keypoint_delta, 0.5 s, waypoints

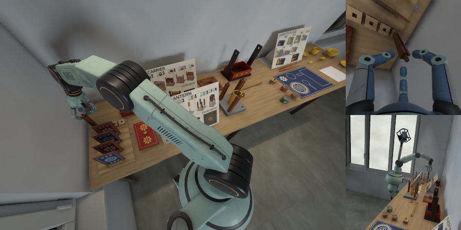R -487 538 357, -27 96 -12, -89 -29 -34, 44, tips 0 -30 147, 26 15 147, -26 15 147. Base. Head -32 57. Camera 1550, 0 84 54, 100 0 0

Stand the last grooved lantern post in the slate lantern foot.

R493528496499501500498501501i500500500m500500500 B500500500 E500500
